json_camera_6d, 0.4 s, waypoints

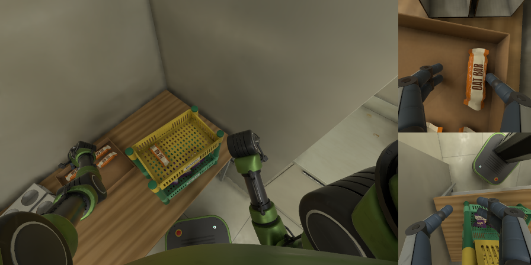R 177 103 754, 0 51 86, -67 64 -38, 44, tips 0 -31 146, 12 30 146, -12 30 147. L -647 218 967, -31 78 55, -79 -53 30, 79, tips 0 48 145, 12 -48 147, -12 -48 147. Base. Camera 971, 0 -51 -86
{"right": {"position": [0.177, 0.103, 0.754], "rotation": [0.742, 0.575, -0.344, -0.671, 0.640, -0.375], "gripper": 0.044, "thumb": [0.000, -0.031, 0.146], "index": [0.012, 0.030, 0.146], "middle": [-0.012, 0.030, 0.147]}, "left": {"position": [-0.647, 0.218, 0.967], "rotation": [-0.525, 0.341, -0.780, -0.793, -0.528, 0.303], "gripper": 0.079, "thumb": [0.000, 0.048, 0.145], "index": [0.012, -0.048, 0.147], "middle": [-0.012, -0.048, 0.147]}, "base": [0.000, 0.000, 0.000]}

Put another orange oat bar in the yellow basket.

{"right": {"position": [0.176, 0.103, 0.755], "rotation": [0.742, 0.576, -0.343, -0.670, 0.640, -0.376], "gripper": 0.044, "thumb": [0.000, -0.032, 0.146], "index": [0.012, 0.031, 0.147], "middle": [-0.012, 0.030, 0.147]}, "left": {"position": [-0.647, 0.219, 0.968], "rotation": [-0.528, 0.338, -0.779, -0.792, -0.528, 0.307], "gripper": 0.053, "thumb": [0.000, 0.034, 0.145], "index": [0.012, -0.033, 0.147], "middle": [-0.012, -0.036, 0.147]}, "base": [0.000, 0.000, 0.000]}
